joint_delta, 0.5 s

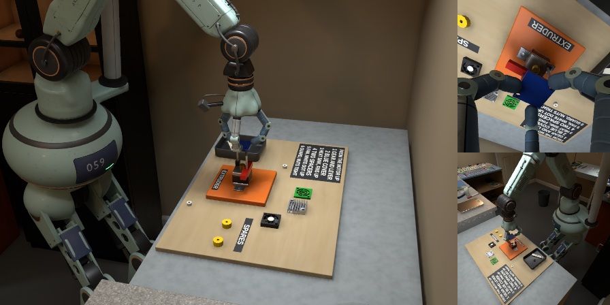R joints -18 25 103 -8 43 -89, 458 138 133, 3 -4 -100, -38 92 -5, 40, tips 0 -25 133, 27 12 133, -27 12 133. Torso joints 251. Base. Camera 1110 -698 717, -56 67 -49, 78 63 -3

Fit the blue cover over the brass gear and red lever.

R500504502499494501485t500503499i479496489m522497489 B500500500
